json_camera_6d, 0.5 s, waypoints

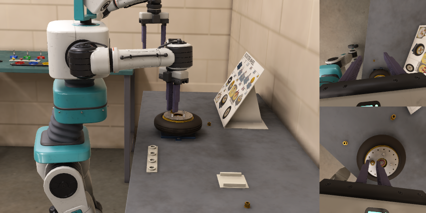R 53 7 1770, -2 95 30, 67 24 -71, 24. L -29 -267 1968, -2 95 30, 96 -7 28, 76. Base. Camera 1486, 2 -95 -30
{"right": {"position": [0.053, 0.007, 1.770], "rotation": [0.745, -0.181, 0.642, 0.666, 0.236, -0.707], "gripper": 0.024}, "left": {"position": [-0.029, -0.267, 1.968], "rotation": [-0.291, -0.292, 0.911, 0.957, -0.068, 0.283], "gripper": 0.076}, "base": [0.000, 0.000, 0.000]}

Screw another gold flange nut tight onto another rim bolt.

{"right": {"position": [0.066, -0.038, 1.663], "rotation": [0.746, -0.183, 0.641, 0.666, 0.237, -0.707], "gripper": 0.024}, "left": {"position": [-0.014, -0.153, 1.924], "rotation": [-0.824, -0.189, 0.534, 0.566, -0.237, 0.789], "gripper": 0.032}, "base": [0.000, 0.000, 0.000]}
